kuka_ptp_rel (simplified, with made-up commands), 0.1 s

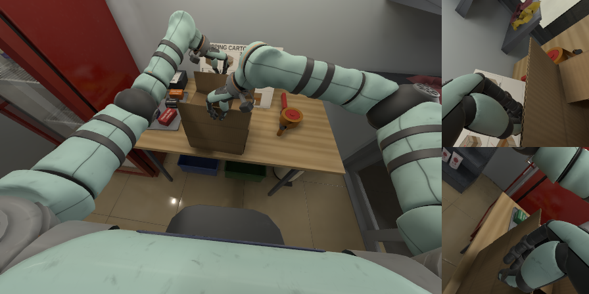R joints 79 37 -63 105 101 -71 28, 415 49 269, 0 0 -100, 28 96 0, 6, tips 13 28 104, 18 48 105, 3 46 106. L joints 74 15 -11 41 89 -92 -18, 647 57 268, 5 -12 -99, -43 89 -13, 0, tips 13 -33 105, 18 -44 106, 3 -48 105. Torso joints 360. Base. Camera 79 7 617, 53 5 -84, 9 -100 0

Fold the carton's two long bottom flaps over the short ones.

R: PTP_REL {A1 -0.07, A2 -0.55, A3 0.29, A4 -2.63, A5 0.99, A6 -0.05, A7 -2.51}
R: GRIP(0.0)
R: SET_thumb({thumb_x 0.0, thumb_y 1.1, thumb_z 0.0})
R: SET_index({index_x 0.0, index_y -1.5, index_z 0.0})
L: PTP_REL {A1 -3.44, A2 0.90, A3 -0.38, A4 7.17, A5 0.29, A6 -1.45, A7 4.17}
L: GRIP(0.2)
L: SET_middle({middle_x 0.0, middle_y 1.5, middle_z 0.0})
